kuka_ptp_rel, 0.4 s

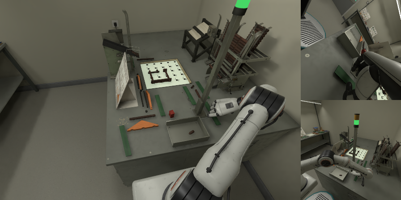R joints 57 62 66 9 94 164, 513 -437 829, 37 -1 -93, 4 100 1, 27, tips 23 33 154, 24 100 157, 9 62 105, -14 57 94, -30 56 84. Torso joints 575. Base. Head -12 47. Camera 19 137 1642, 67 -14 -73, -21 -98 0

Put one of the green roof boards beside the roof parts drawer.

PTP_REL {A1 -0.16, A2 2.70, A3 -1.42, A4 1.21, A5 -1.54, A6 -0.39}
GRIP(26.4)
